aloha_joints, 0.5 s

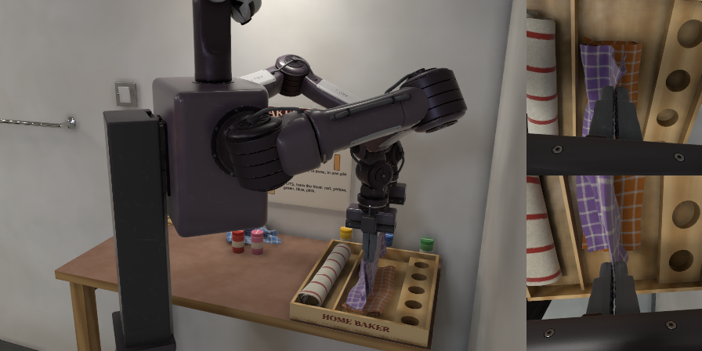R joints 106 9 -117 100 -63 11 131, 424 -1 148, 0 0 -100, 76 -65 0, 2. L joints 106 23 -126 82 -63 19 18, 556 152 149, 0 -1 -100, 76 -65 0, 2. Torso joints 830. Base. Camera -183 -962 672, 32 90 -28, 94 -33 0
[1.851, 0.396, -2.192, 1.423, -1.093, 0.326, 0.317, 0.02, 1.851, 0.160, -2.048, 1.752, -1.101, 0.196, 2.278, 0.02, 0.830, 0.000, 0.000, 0.000]

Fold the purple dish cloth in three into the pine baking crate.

[1.788, 0.320, -2.200, 1.305, -1.068, 0.337, 0.299, 0.03, 1.822, 0.175, -2.099, 1.708, -1.062, 0.179, 2.221, 0.03, 0.831, 0.000, 0.000, 0.000]
